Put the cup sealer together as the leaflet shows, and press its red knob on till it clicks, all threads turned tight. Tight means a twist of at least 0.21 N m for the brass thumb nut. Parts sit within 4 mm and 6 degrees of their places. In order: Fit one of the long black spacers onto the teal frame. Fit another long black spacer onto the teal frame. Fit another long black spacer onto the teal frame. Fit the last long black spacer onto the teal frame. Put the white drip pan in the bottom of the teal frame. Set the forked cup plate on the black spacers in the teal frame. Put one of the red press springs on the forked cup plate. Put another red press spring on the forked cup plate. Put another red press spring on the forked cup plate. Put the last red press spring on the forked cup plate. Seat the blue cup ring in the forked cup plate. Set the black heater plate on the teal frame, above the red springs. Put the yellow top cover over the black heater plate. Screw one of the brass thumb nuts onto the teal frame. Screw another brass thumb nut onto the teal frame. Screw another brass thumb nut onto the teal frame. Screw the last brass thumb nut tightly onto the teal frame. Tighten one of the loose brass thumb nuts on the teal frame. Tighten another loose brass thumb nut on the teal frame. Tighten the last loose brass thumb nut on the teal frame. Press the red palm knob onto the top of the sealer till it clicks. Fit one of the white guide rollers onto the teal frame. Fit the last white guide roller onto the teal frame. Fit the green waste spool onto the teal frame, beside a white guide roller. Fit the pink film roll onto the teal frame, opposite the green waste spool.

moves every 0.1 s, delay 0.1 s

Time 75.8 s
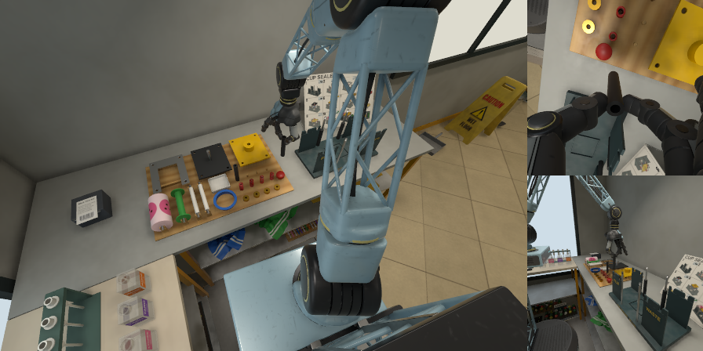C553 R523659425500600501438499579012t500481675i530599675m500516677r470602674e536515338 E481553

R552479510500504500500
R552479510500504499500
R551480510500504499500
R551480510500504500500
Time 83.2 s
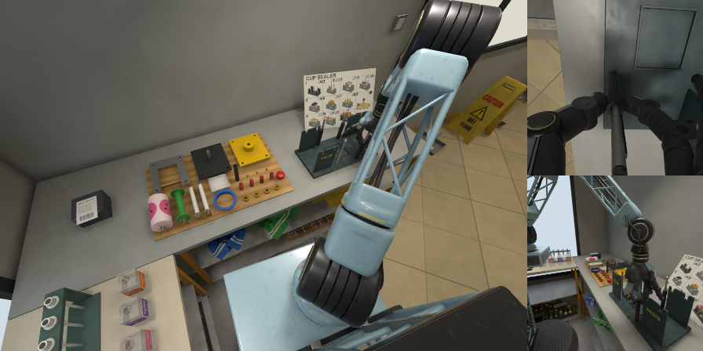C553 R617688443500600504460496592014t500480675i530599675m500518678r470603674e579544363 E481553

hold
Rt500499500m500500499r500498502
Rt500497500i500505497m500503500r500501500
Rt500492500i500511493m500508500r500508495
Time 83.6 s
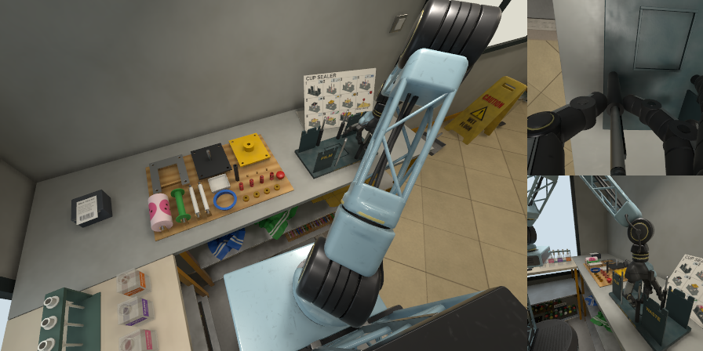C553 R617688443499600504460496592018t500478675i530600674m500519677r470601674e579543363 E481553

Rt500492500i500514491m500508500r500514491
Rt500495500i500515490r500517488
Rt500498501i500514490
Ri500510492m500501501r500507494
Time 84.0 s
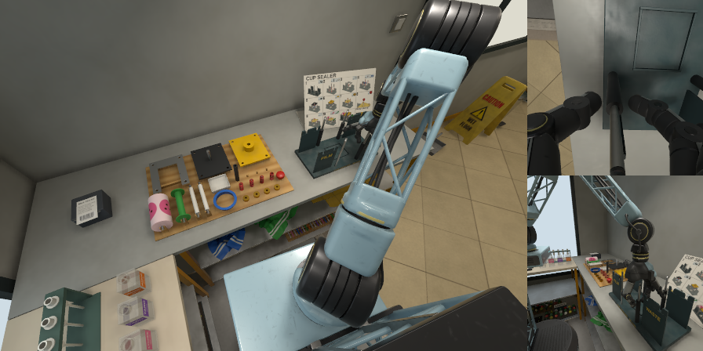C553 R617688443499600504460496592032t500471675i530619662m500527677r470617664e579543363 E481553

Rr500505496
Ri500503497r500505496
R500499500i500502498r500508493
R500493500i500502498r500505495
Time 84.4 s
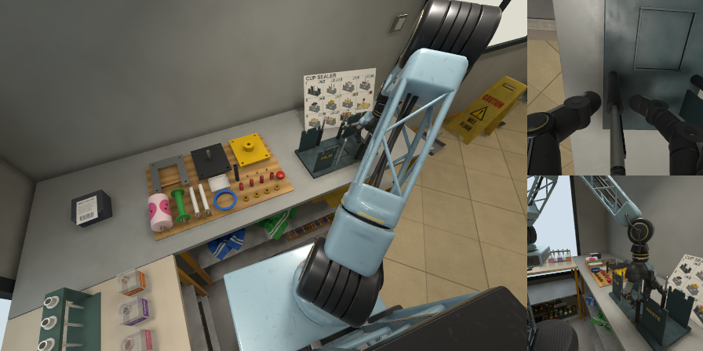C553 R617688443499600504460496592033t500471676i530622660m500527678r470622659e579543363 E481553

R500486500i500504496
R500484500
R500487500
R500493500i500504496
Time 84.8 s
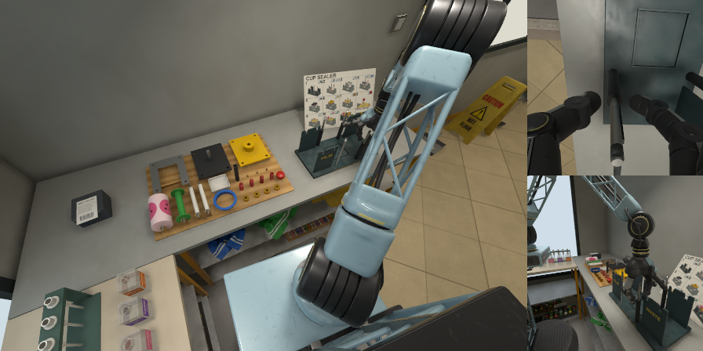C553 R617683443500600504460496592033t500471676i530622660m500527678r470624657e578541360 E481553

hold
hold
R500500500
R500498500
R500493500
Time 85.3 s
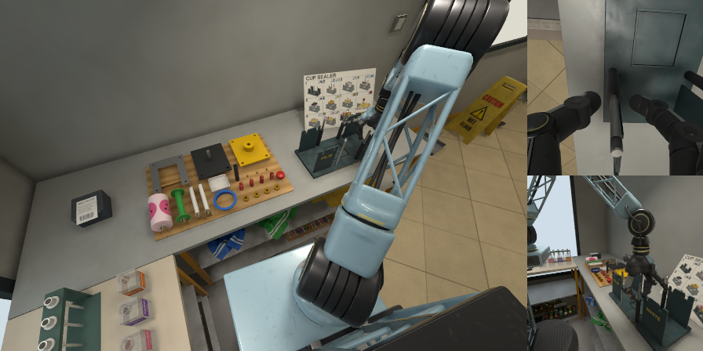C553 R617682443499600504460496592033t500471676i530622660m500527678r470624657e577540360 E481553

R500486500
R499473500
R498460499
R492451498
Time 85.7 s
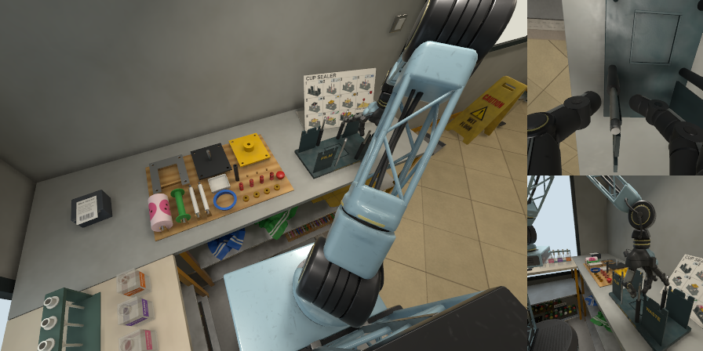C553 R616672443500600504460496592033t500471676i530622660m500527678r470624657e575536356 E481553

R485449496500499500500
R472455495499498500500
R462465492499497500500
R453480491499497500500
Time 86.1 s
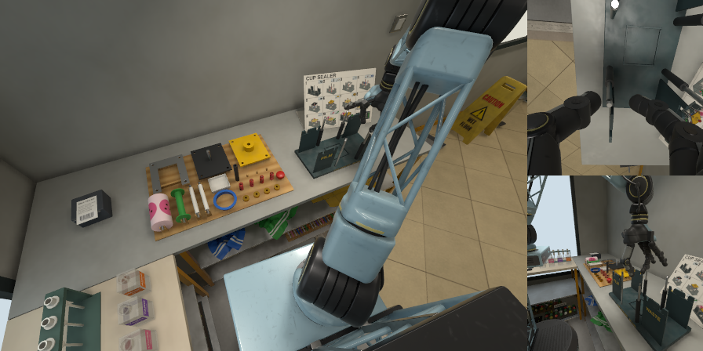C553 R606653441500600504458496591033t500471676i530622660m500527678r470625657e567526347 E481553

R448491489499496500500
R445501489499496500500
R445506489499496500500
R445509489499496500500
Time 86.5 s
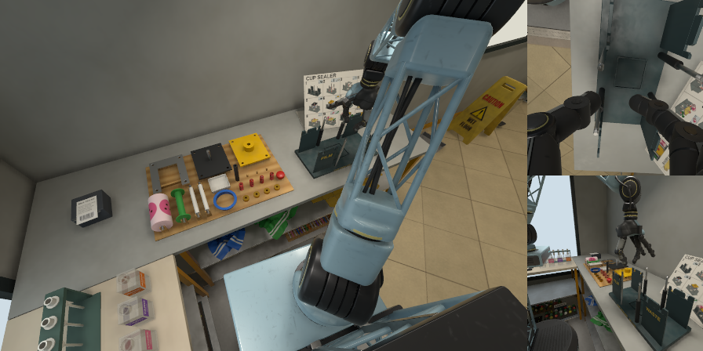C553 R584652437500600504453497588033t500471676i530622660m500527678r470625657e557520342 E481553

R446509489499496501500
R446509489499496501500
R446509488500496500500
R445509488500496500500
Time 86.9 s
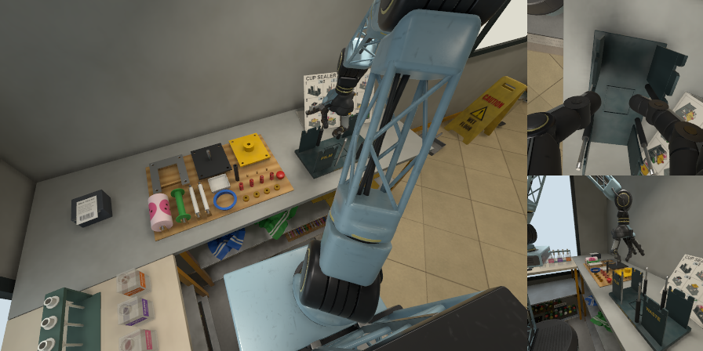C553 R562656432500600503448497585033t500471676i530622660m500527678r470625657e548517340 E481553

R445508489500496500500
R447508489499496500500
R447509489499496500500
R446509489499496501500
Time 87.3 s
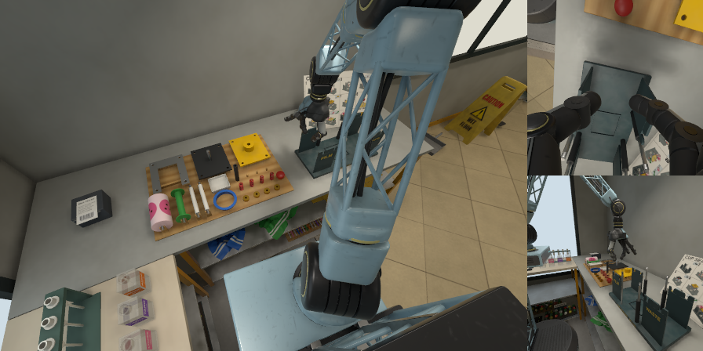C553 R540660427500600502443498582033t500471676i530622660m500527678r470625657e540515339 E481553

R445509489500496501500
R446509489499497500500
R446509488499497500500
R446509489500496500500
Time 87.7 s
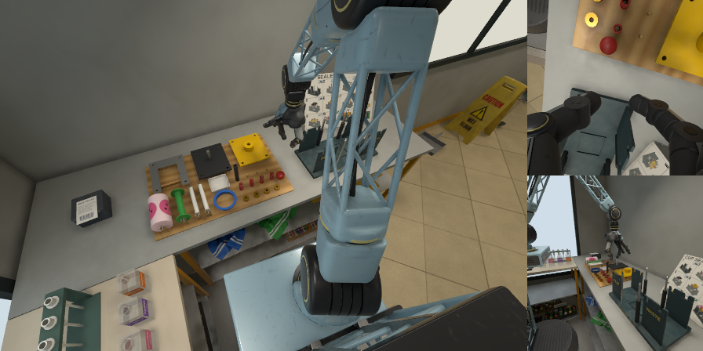C553 R517664423500600501440499580033t500471676i530622660m500527678r470625657e532516339 E481553

R446509489500496501500
R446509489499496501500e483504505
R446510488499496500500e482505506
R446509489500496500500
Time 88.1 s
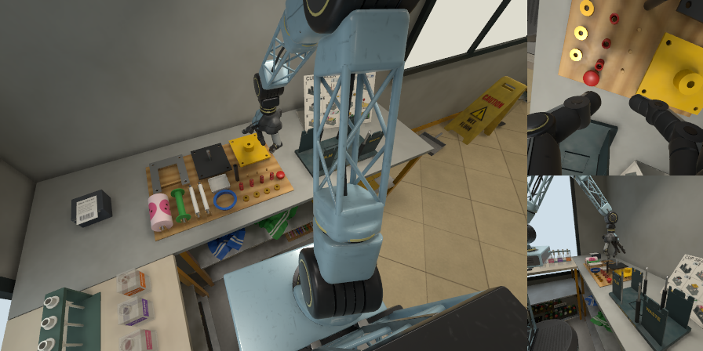C553 R495668418500600501435500576033t500471676i530622660m500527678r470625657e524517341 E481553

R445509489500496500500
R447509489500496501500
R450509490500496501500
R458511491500497501500
